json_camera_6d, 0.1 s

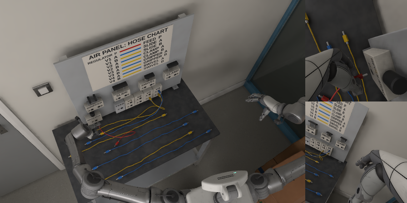R 547 43 1379, -29 37 88, -42 -88 24, 104, tips 9 -10 133, 25 112 135, 6 113 135, -11 113 131. L -349 159 1669, 56 -33 76, 46 -64 -61, 0, tips 18 -40 122, 19 -62 124, 7 -48 68, -11 -47 60. Base. Camera 1598, 2 -50 -87
{"right": {"position": [0.547, 0.043, 1.379], "rotation": [-0.861, 0.301, -0.410, -0.419, -0.877, 0.236], "gripper": 0.104, "thumb": [0.009, -0.010, 0.133], "index": [0.025, 0.112, 0.135], "middle": [0.006, 0.113, 0.135], "ring": [-0.011, 0.113, 0.131]}, "left": {"position": [-0.349, 0.159, 1.669], "rotation": [-0.691, -0.691, 0.211, 0.458, -0.644, -0.613], "gripper": 0.000, "thumb": [0.018, -0.040, 0.122], "index": [0.019, -0.062, 0.124], "middle": [0.007, -0.048, 0.068], "ring": [-0.011, -0.047, 0.060]}, "base": [0.000, 0.000, 0.000]}

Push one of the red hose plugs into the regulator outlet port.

{"right": {"position": [0.547, 0.043, 1.379], "rotation": [-0.861, 0.300, -0.411, -0.418, -0.877, 0.235], "gripper": 0.104, "thumb": [0.009, -0.010, 0.133], "index": [0.025, 0.112, 0.135], "middle": [0.007, 0.113, 0.135], "ring": [-0.011, 0.113, 0.131]}, "left": {"position": [-0.350, 0.158, 1.670], "rotation": [-0.692, -0.687, 0.220, 0.451, -0.650, -0.612], "gripper": 0.000, "thumb": [0.019, -0.049, 0.120], "index": [0.020, -0.055, 0.121], "middle": [0.007, -0.049, 0.068], "ring": [-0.011, -0.047, 0.061]}, "base": [0.000, 0.000, 0.000]}
